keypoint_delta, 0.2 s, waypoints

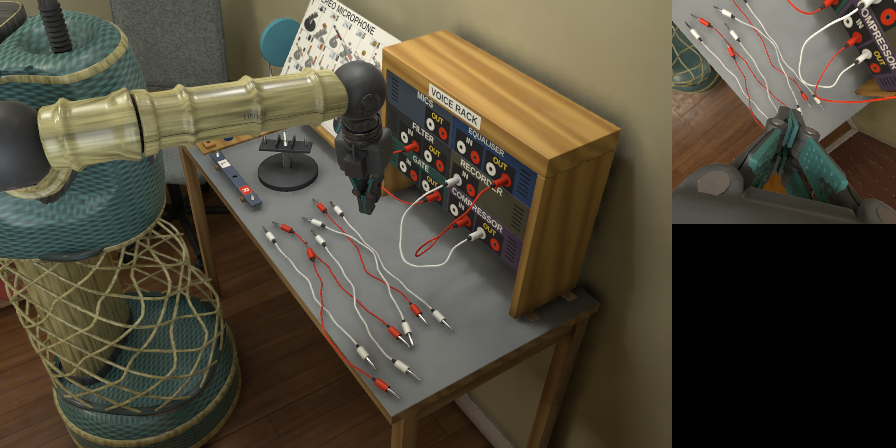R 40 715 915, 9 99 14, 91 -2 -41, 0. Camera 1827, -2 65 76, 100 3 0

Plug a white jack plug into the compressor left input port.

R481536548489501492492501500
